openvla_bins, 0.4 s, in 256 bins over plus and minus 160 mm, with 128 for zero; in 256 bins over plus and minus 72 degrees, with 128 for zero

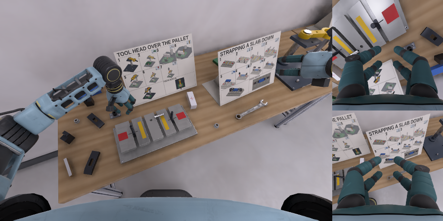R 389 -146 469, -7 -30 95, 100 -7 5, 24, tips 19 -20 131, 19 20 131, -19 20 131, -19 -20 131. L -187 -11 653, 0 54 84, -99 -13 8, 24, tips 19 20 131, 19 -20 131, -19 -20 131, -19 20 131. Base. Head 0 57. Camera 1504, 0 -54 -84

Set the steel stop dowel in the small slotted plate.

128 128 128 128 128 128 54 128 128 128 128 128 128 128 128 128 128 128 128 149 128 135 128 106 91 56 128 128 128 128 128 128 128 128 128 128 128 128 128 128 128 128 128
